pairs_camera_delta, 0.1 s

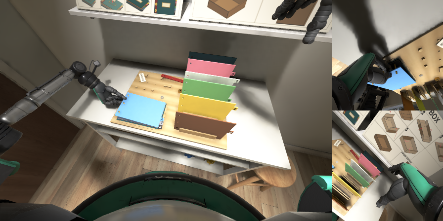R 278 -190 261, 0 56 83, 2 -83 56, 96, tips 15 -12 123, 21 106 124, 4 106 125, -13 107 122, -28 104 102. L -213 -60 609, 94 31 11, 28 -56 -78, 0, tips 15 -41 124, 24 -51 125, 6 -53 125, -10 -43 56, -22 -42 51. Base. Head 1 52. Camera 525, 0 -55 -83

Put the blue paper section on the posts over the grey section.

R: position x=+0 y=+0 z=+0 | L: position x=+1 y=+3 z=+3 rotation rx=+1.9 ry=-7.0 rz=+4.3 thumb thumb_x=+10 thumb_y=-46 thumb_z=-33 index index_x=-8 index_y=+25 index_z=-15 middle middle_x=-3 middle_y=+24 middle_z=-17 ring ring_x=+0 ring_y=+0 ring_z=+0 little little_x=+0 little_y=+0 little_z=+0 | base forward=+0 left=+0 turn_left=+0.0 | head pan=+0.1 tilt=-0.1
